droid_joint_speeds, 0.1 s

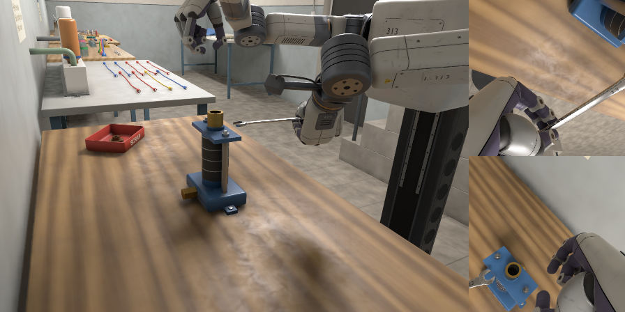R joints 90 24 -57 71 73 -91 32, 660 -101 1059, -20 15 -97, 95 25 -16, 13, tips 17 27 107, 17 67 108, 6 43 74, -10 41 66, -22 39 59. L joints 94 35 -101 80 141 -76 100, 523 37 938, -46 -88 -14, 1 -16 99, 0, tips 15 -39 123, 22 -52 125, 6 -53 125, -10 -43 56, -22 -42 50. Torso joints 593. Base. Camera 1021 542 1136, -51 -77 -38, -84 55 3

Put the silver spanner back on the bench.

[-0.14, 0.06, 0.06, 0.28, 0.16, 0.07, -0.54, 0.86, 0.000, 0.000, 0.000, 0.000, 0.000, 0.000, 0.000, 0.000, 0.000, 0.000, 0.000, 0.000, 0.000, 0.000, 0.000, 0.09, 0.13, -0.10, 0.80, -0.28, 0.96, 0.85, 1.00, 0.000, 0.000, 0.000, 0.000, 0.000, 0.000, 0.000, 0.000, 0.000, 0.000, 0.000, 0.000, 0.000, 0.000, 0.000, 0.000, 0.000, 0.000, 0.00]
